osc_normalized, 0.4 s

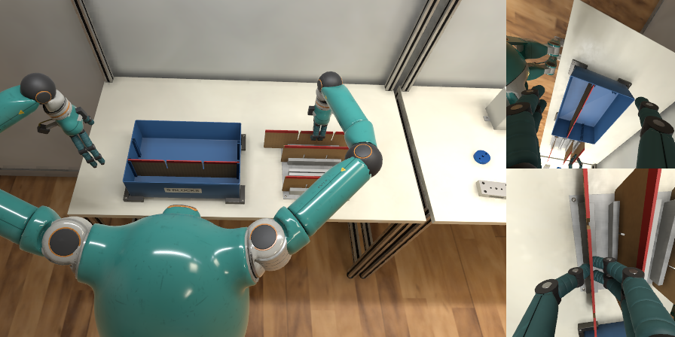R 532 -425 91, -9 0 -100, -100 0 9, 0, tips 0 -7 144, 12 7 146, -12 7 146. L 360 259 260, 7 -20 -98, 94 34 0, 126, tips 0 75 145, 12 -74 147, -12 -74 147. Base. Camera -249 -167 1150, 51 -3 -86, 1 -100 4

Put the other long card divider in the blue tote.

[-0.002, -0.001, 0.201, 0.000, 0.000, 0.000, 1.00, 0.000, 0.000, 0.000, 0.000, -0.009, 0.001, 0.000, 0.000, 0.000, 0.000, 0.000, 0.000, 0.000, 0.000, 0.000, -1.00, 0.000, 0.000, 0.000, 0.000, 0.000, 0.000, 0.000, 0.000, 0.000, 0.000, 0.000, 0.000]
